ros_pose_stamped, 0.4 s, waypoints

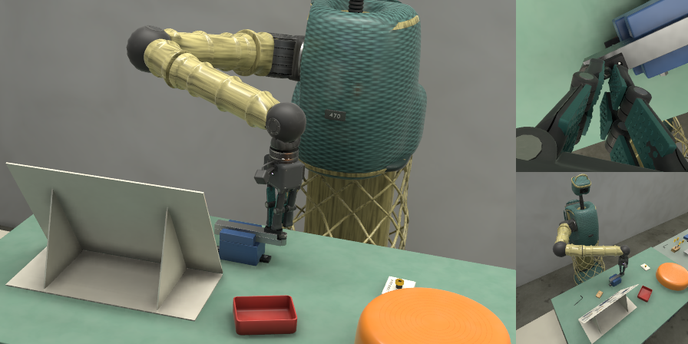R 761 17 105, -1 0 -100, -63 -77 1, 9. Camera 2304 463 902, -87 -28 -39, -33 94 4
pose: {position: {x: 0.7612, y: 0.0174, z: 0.1055}, orientation: {x: 0.942, y: -0.337, z: -0.002, w: 0.002}}
gripper: {position: 0.0088}

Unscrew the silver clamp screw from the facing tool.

pose: {position: {x: 0.7586, y: 0.0057, z: 0.1063}, orientation: {x: 0.997, y: 0.074, z: -0.001, w: 0.003}}
gripper: {position: 0.0001}
